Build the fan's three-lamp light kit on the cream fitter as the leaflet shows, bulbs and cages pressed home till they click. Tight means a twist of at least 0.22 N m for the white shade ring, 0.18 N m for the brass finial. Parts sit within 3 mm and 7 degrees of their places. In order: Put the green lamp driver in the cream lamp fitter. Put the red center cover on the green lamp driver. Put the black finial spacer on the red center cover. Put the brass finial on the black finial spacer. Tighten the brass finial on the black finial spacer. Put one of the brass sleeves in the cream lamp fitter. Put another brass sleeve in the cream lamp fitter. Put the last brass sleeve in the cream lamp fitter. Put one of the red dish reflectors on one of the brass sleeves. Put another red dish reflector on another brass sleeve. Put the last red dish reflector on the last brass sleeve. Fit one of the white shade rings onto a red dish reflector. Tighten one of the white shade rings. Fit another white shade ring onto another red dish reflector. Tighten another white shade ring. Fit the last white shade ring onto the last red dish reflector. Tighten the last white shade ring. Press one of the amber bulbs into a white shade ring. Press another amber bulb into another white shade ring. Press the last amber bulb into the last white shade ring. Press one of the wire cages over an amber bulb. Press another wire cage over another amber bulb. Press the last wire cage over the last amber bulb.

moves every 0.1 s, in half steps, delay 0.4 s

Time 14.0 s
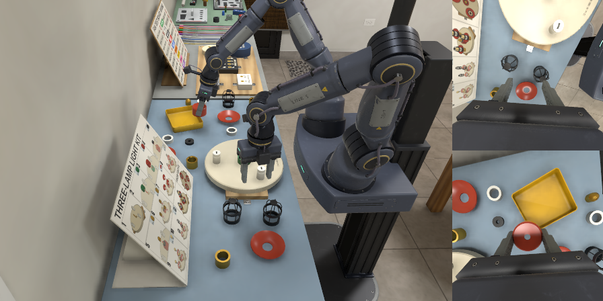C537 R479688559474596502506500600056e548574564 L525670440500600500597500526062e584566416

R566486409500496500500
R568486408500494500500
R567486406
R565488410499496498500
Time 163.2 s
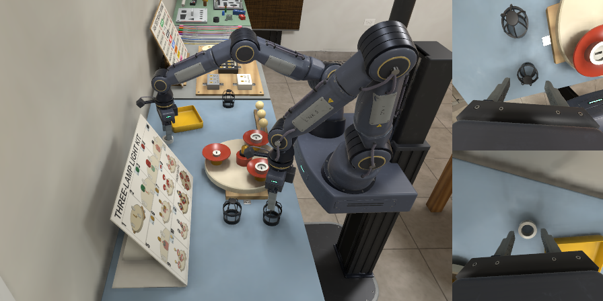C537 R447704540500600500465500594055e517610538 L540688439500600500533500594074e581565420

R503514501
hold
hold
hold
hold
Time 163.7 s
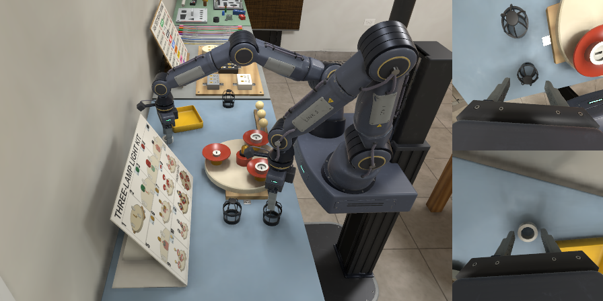C537 R447708540500600500466500594060e517613537 L540688439500600500533500594074e581565420

hold
R501498502500500500471
hold
hold
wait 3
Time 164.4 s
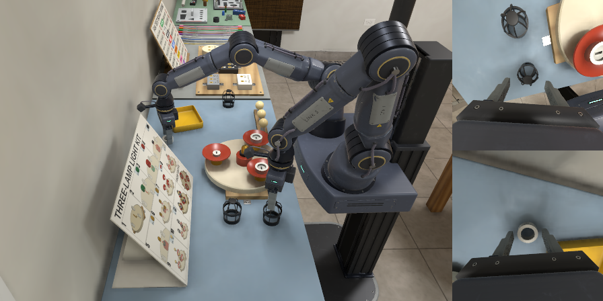C537 R447708540500600500466500594060e516613537 L540688439500600500533500594074e581565420

R503488501
R503468501
R512446492498490501500
R529432475500476500500
R551434458500464500500
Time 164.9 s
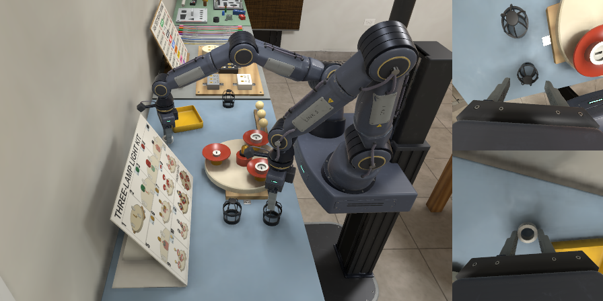C537 R447708540500600500466500594041e516613537 L540688439500600500533500594074e581565420

R567448445500460500500
R574460438500460500500
R578466433500458500500e551440472
R580468433500458500500
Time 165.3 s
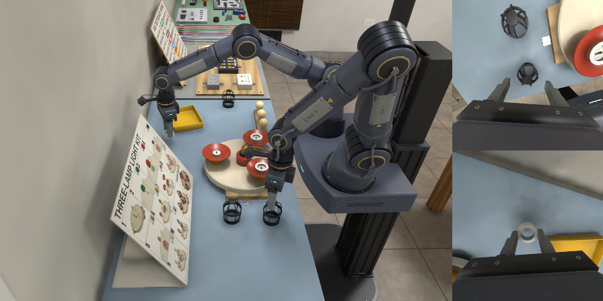C537 R448701539500600500461500592041e520605537 L540688439500600500533500594074e581565420

R580470433500460500500
R577474436499462498500
R579474434501460497500
R577478436500460500500
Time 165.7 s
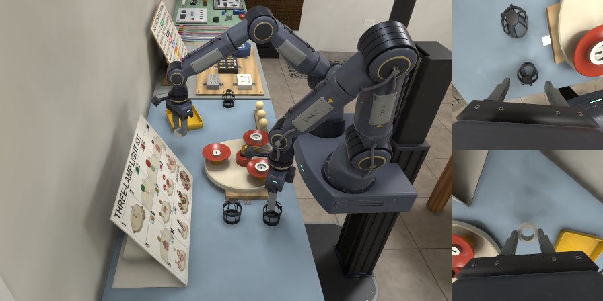C537 R464690525499600500434500575041e531590533 L540688439500600500533500594074e581565420

R574482438500460500500
R567492445500458500500
R553502457500460500500
R539512469499460498500
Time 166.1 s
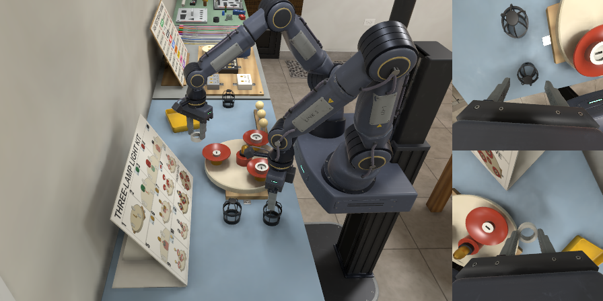C537 R480684511500600500415500553041e542580529 L540688439500600500533500594074e581565420

R524518481499460498500
R511516495500446500500e488506503
R504508499500420500500
R501500502500402500500
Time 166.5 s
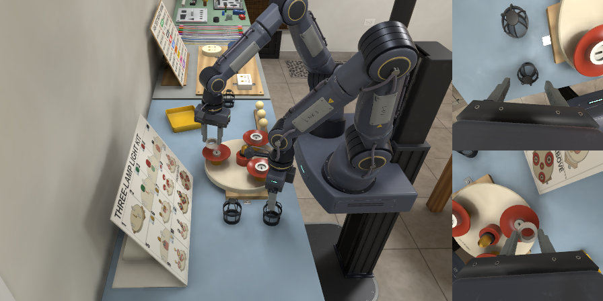C537 R493683499499600500403499526041e548575528 L540688439500600500533500594074e581565420

R499498503498394501500
R501498502498392501500
R501498502500392500500
R503498501501392502500e484508526
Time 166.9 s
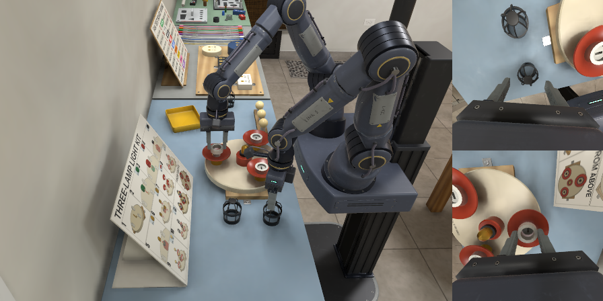C537 R496686497500600500401500484041e546576529 L540688439500600500533500594074e580565420

R501498502499392503500
R503498501498392501500
R501500502500392500500
R501500502500394500500
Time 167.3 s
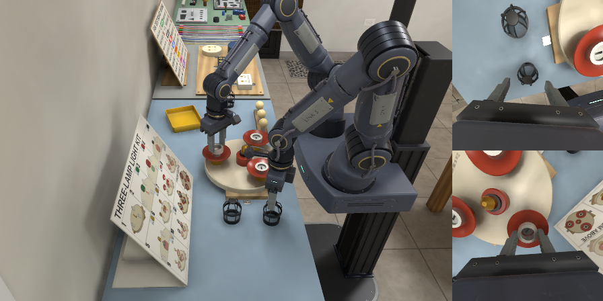C537 R496686497501600500440500420041e542577537 L540688439500600500533500594074e580565420

R501498502500396500500
R501498502500418500500
R503498501500458500500
hold
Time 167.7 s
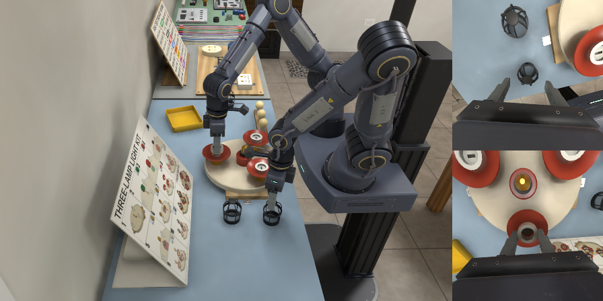C537 R496686497500600500514500401041e538580543 L540688439500600500533500594074e580565420

hold
hold
R500502500
R500504500e490510507
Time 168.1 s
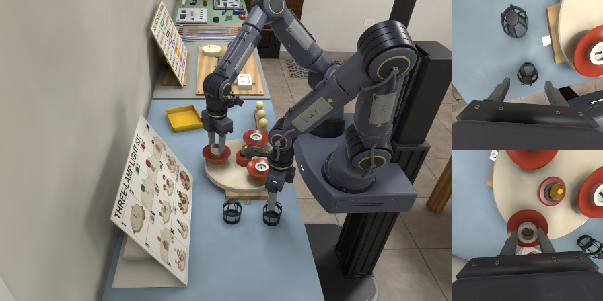C537 R496686497500600500565500424041e535582548 L540688439500600500533500594074e580565420

R501508502e488514511
R501510502e490512510
R503510501e492510503
R503508501e493506500
R501508502
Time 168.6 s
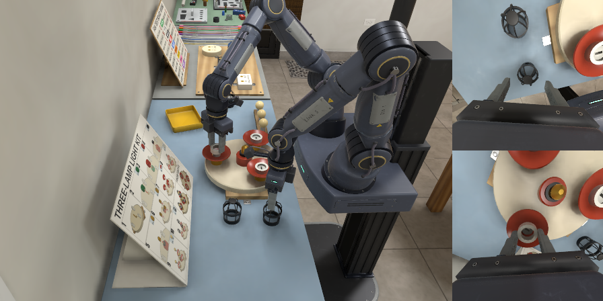C537 R496686497500600500565500424041e535583548 L540688439500600500533500594074e580565420

R501506502500506500500
R503504501500544500500
R503504501500586500500
R503504501500610500500
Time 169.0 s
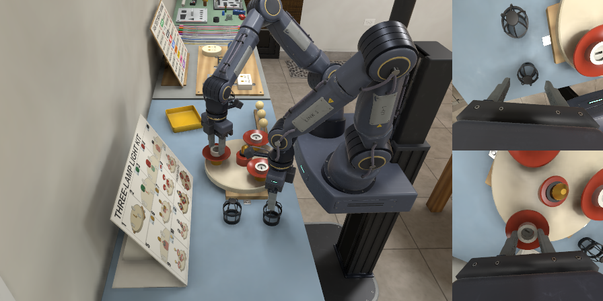C537 R496688497500600500565500424041e533585550 L540688439500600500533500594074e581565420

R503504501500612500500
R503504501500612500500
R503504501500614500500
R504504499500614500500e521488459
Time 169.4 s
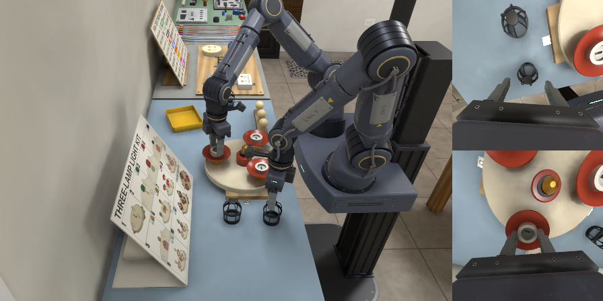C537 R496689497500600500540500408041e534584547 L540688439500600500533500594074e580565420

R503504498500612500500
R503502498500612500500
R503502498500616500500
R503502498500616500500
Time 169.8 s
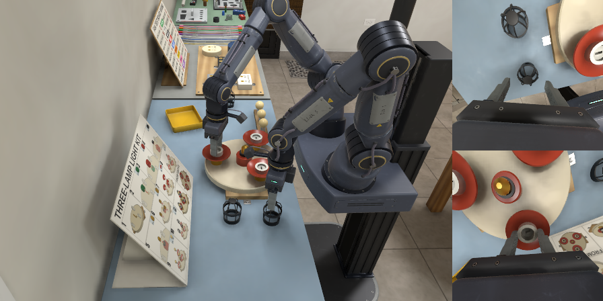C537 R496689497500600500460500408041e538581542 L540688439500600500533500594074e580565420

R503502498500612500500
R501502497500614500500e520498455
R501502497500614500500
R501502497498612501500
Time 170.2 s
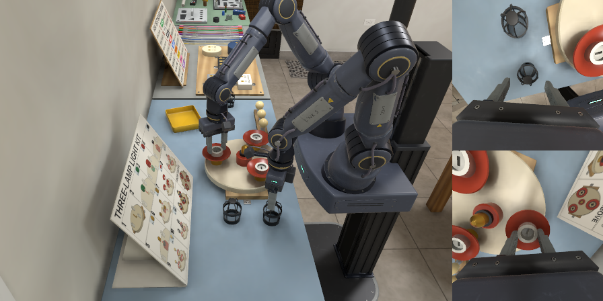C537 R496689497500600500406500466041e542578534 L540688439500600500533500594074e580565420

R501502497498616501500
R501502497498614501500
R501502497498614501500e521506452
R499500498498616501500
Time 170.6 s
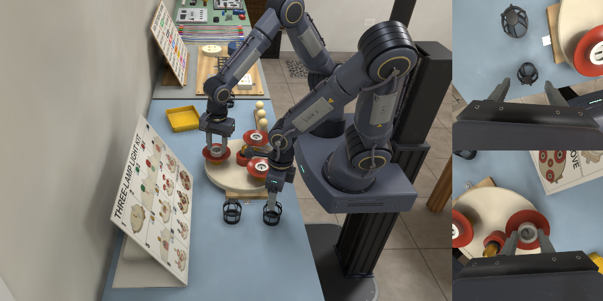C537 R496689497500600501410500544041e546577526 L540688439500600500533500594074e580565420

R499500498500614500500
R499500498500614500500
R499500498499614503500
R500500500501614502500
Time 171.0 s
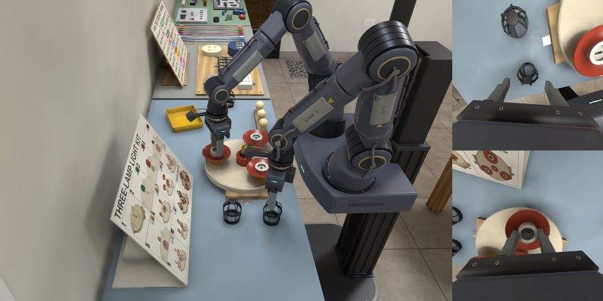C537 R496689497500600500471500596041e551578517 L540688439500600500533500594074e580565420

R500500500501616502500e523522448
R500500500500614500500
R500500500500612500500
R500500500500612500500
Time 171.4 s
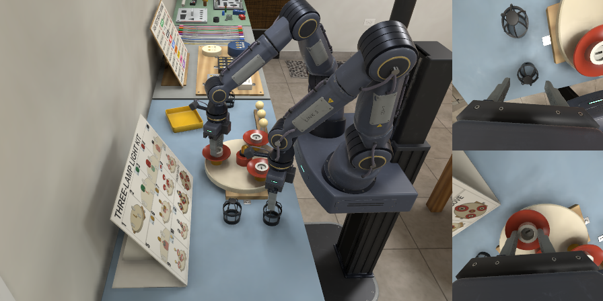C537 R496689497501600500540500592041e555579509 L540688439500600500533500594074e580565420

R501500502500612500500
R501500502500612500500e519534453
R501500502500614500500
R501500502500612500500
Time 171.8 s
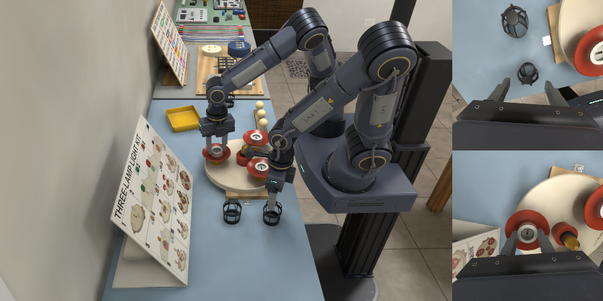C537 R496689497500600500597500522041e559584499 L540688439500600500533500594074e580565420

R503500501500606500500e515540458
R503500501500568500500
hold
hold
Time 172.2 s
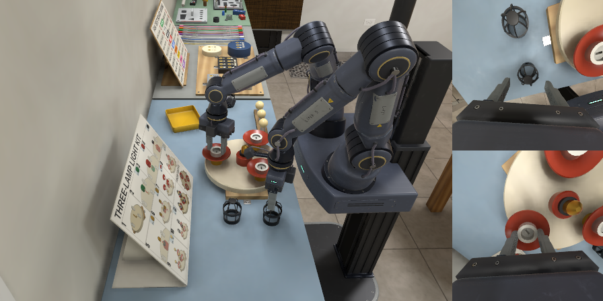C537 R496689497500600500584500445041e563590491 L540688439500600500533500594074e580565420

hold
R503500501500500500514
hold
hold
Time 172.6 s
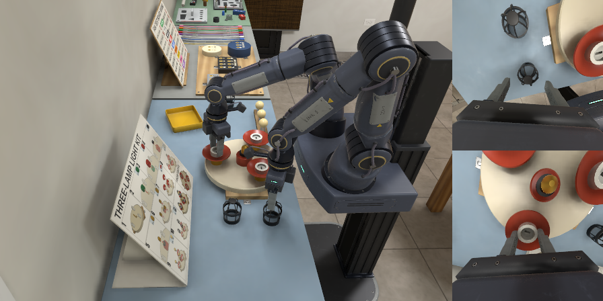C537 R496689497500600500546500411041e565595485 L540688439500600500533500594074e580565420

hold
hold
hold
R502500503500476500500
R501500502500434500500
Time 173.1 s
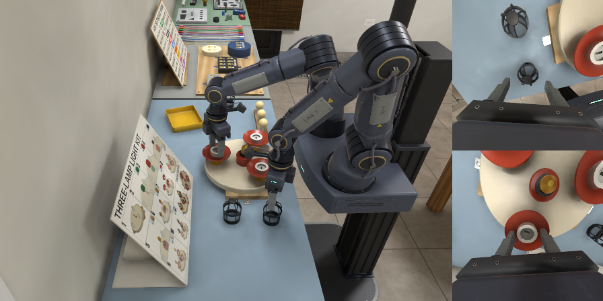C537 R496689497500600500546500411055e565595485 L540688439500600500533500594074e580565420

R501498502500402500500
R501498502500390500500e487472531
R501498502500392500500
R501498502500392500500
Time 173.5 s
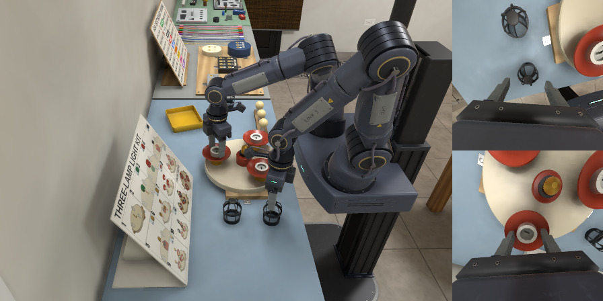C537 R496689497500600500556500417055e565594485 L540688439500600500533500594074e580565420

R501498502498390501500
R502498503498390501500
R502498503500390500500e483480536
R501498502500392500500
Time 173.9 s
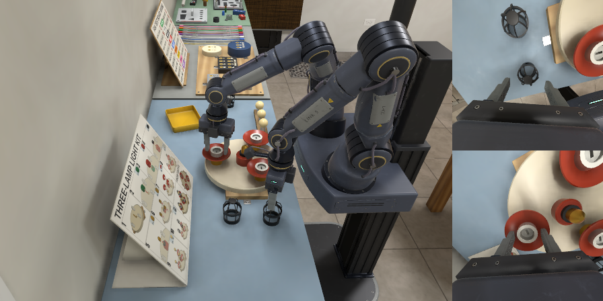C537 R496689497500600500598500481055e562589492 L540688439500600500533500594074e580565420

R501498502500390500500
R501498502500390500500
R501498502500392500500
R503498501500390500500
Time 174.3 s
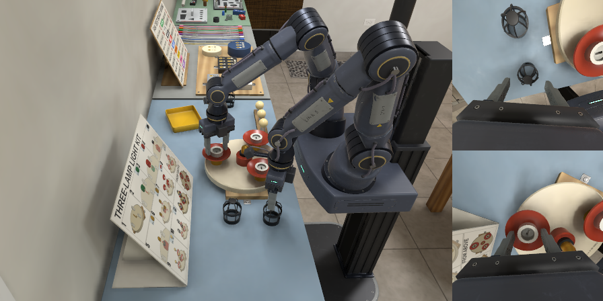C537 R496689497500600500583500556055e558583500 L540688439500600500533500594074e580565420

R503498501500388500500e480490538
R502500503500390500500
R501500502500392500500
R501498502500392500500
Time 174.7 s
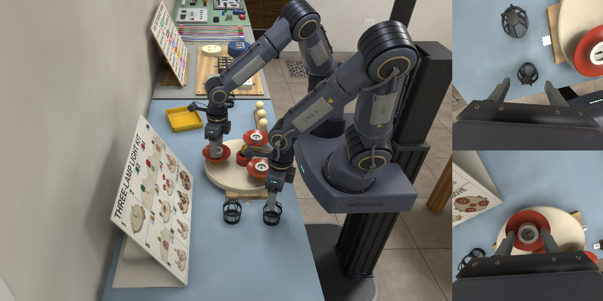C537 R496689497500600500519500598055e554579509 L540688439500600500533500594074e580565420

R503498501500394500500
R501498502500392500500
R501500502500390500500e480502535
R501498502500392500500
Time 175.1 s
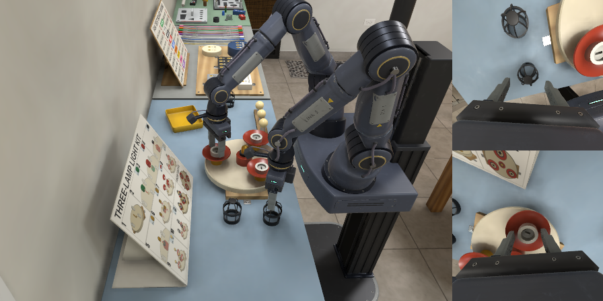C537 R496689497500600500443500582055e550578518 L540688439500600500533500594074e580565420

R503498501500390500500
R501498502500390500500
R501500502500390500500
R501498502500392500500e483508531
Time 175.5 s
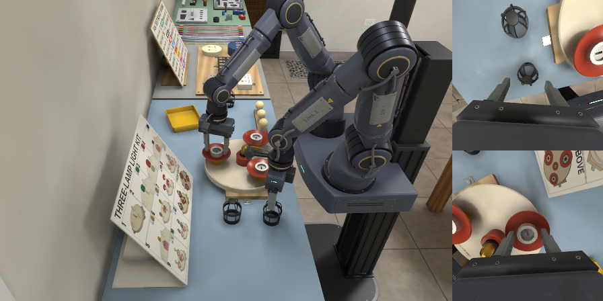C537 R496689497500600500402500518055e546577526 L540688439500600500533500594074e580565420

R504498502500392500500
R503498501499392498500
R501500502499390498500
R501500502500392500500
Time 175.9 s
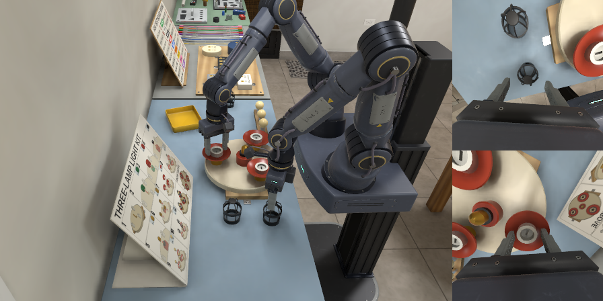C537 R496689497500600501419500442055e541579534 L540688439500600500533500594074e580565420

R503500501498416501500
R503498501498456501500
hold
hold
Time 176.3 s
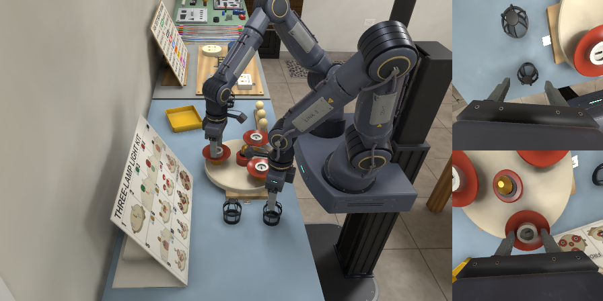C537 R496689497500600500483501401055e537581541 L540688439500600500533500594074e580565420

R503500501500500500500
hold
hold
R501498502500500500475
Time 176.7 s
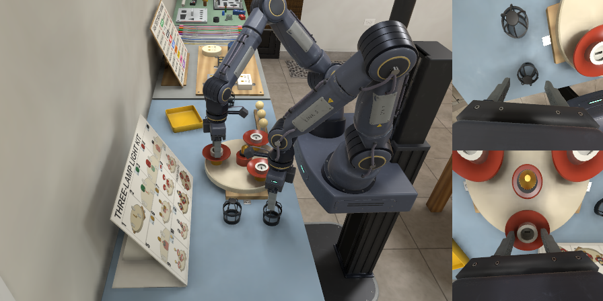C537 R496689497500600500513500401055e536582545 L540688439500600500533500594074e580565420

hold
hold
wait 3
R503498501500526500500e507494486
R503500501500568500500
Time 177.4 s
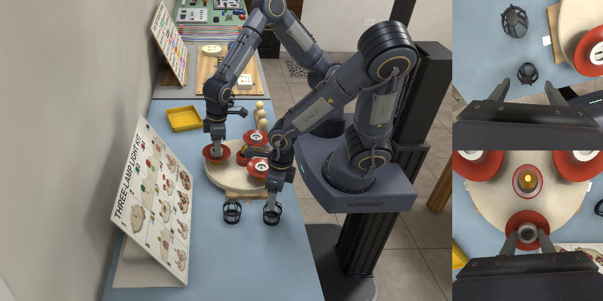C537 R496689497500600500513500401042e536582545 L540688439500600500533500594074e580565420

R503500501500598500500
R503500501500610500500
R502500499500614500500
R502500499500614500500
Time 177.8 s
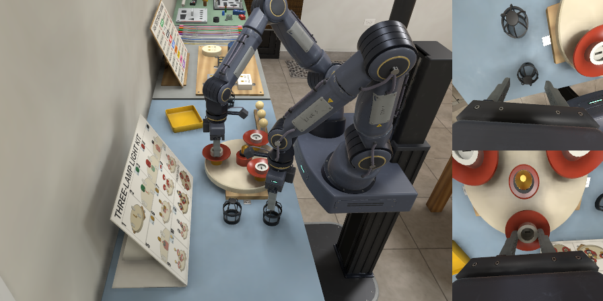C537 R496689497500600500506500400042e536582543 L540688439500600500533500594074e580565420

R502500499500612500500e521492459
R502500499500614500500
R502500499500612500500
R502500499500614500500
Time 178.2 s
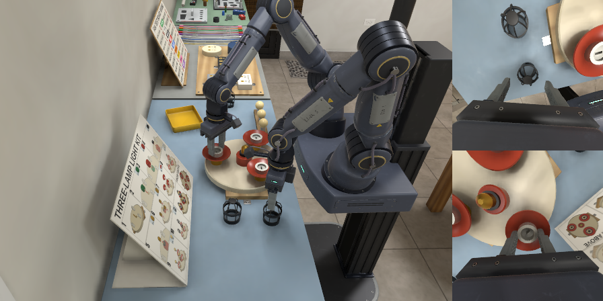C537 R496689497500600500429500429042e540579537 L540688439500600500533500594074e580565420

R502500499500612500500
R502500499500612500500
R501500497500612500500e522502454
R501500497498614501500
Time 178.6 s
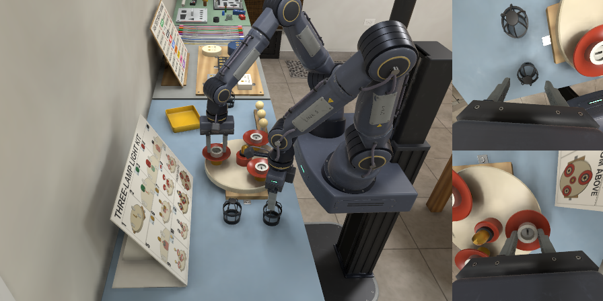C537 R496689497500600500400500504042e544578529 L540688439500600500533500594074e580565420

R501500497498612501500
R499500498498612501500
R500500500500614500500
R500500500500614500500e522514451
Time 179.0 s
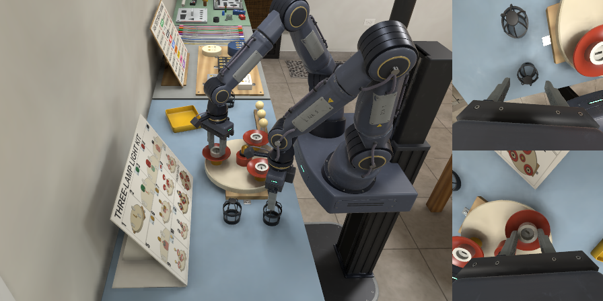C537 R496689497500600500434500575042e548577521 L540688439500600500533500594074e580565420

R500500500498614501500
R500500500499610503500
R500500500500614500500
R500500500500614500500
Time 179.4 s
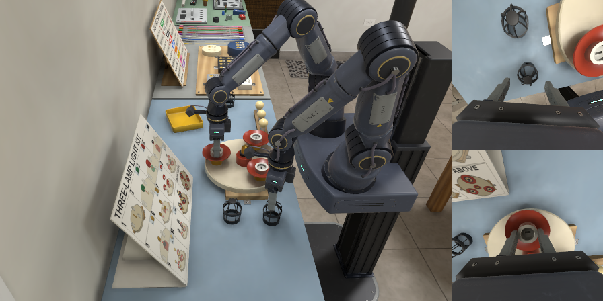C537 R496689497501600500510500599042e552579513 L540688439500600500533500594074e580565420

R500500500500614500500e521526452
R500500500501610502500
R501500502501610502500
R501500502500612500500
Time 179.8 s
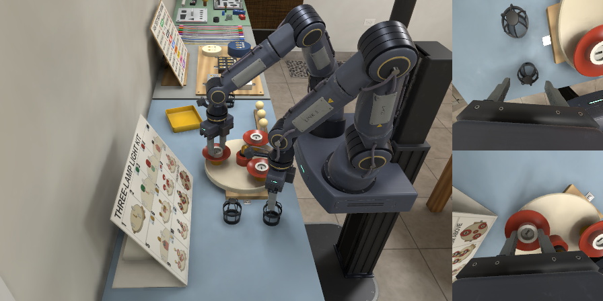C537 R496689497501600500579500561042e557582503 L540688439500600500533500594074e580565420

R501500502500614500500
R501500502500612500500e516534460
R503500501500614500500
R503500501500614500500
